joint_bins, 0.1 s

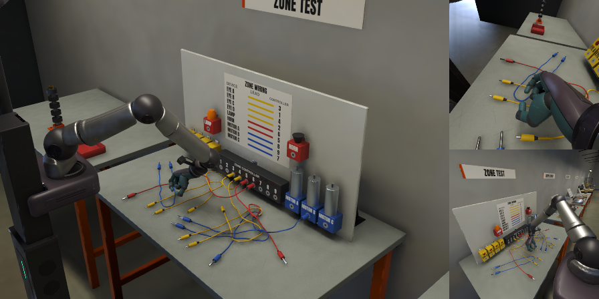R joints 46 67 27 80 1 72 -100, 426 -125 64, -46 4 -89, 12 99 -1, 11, tips 17 29 106, 17 66 108, 7 44 74, -10 40 66, -21 39 59. Torso joints 797. Base. Camera -443 -1529 1077, 56 70 -45, 77 -64 -2

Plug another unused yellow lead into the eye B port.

128 129 128 129 128 128 125 29 128 128 128 128 128 128 128 128 128 128 128 128 128 128 128 128 128 128 128
